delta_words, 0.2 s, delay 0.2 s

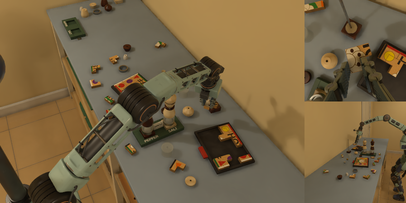R 242 982 950, 15 94 30, 90 0 -43, 25. Base. Camera 1135, 0 72 70, 100 0 0

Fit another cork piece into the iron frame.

R right 0 tipaway 0 close 5 B500480500
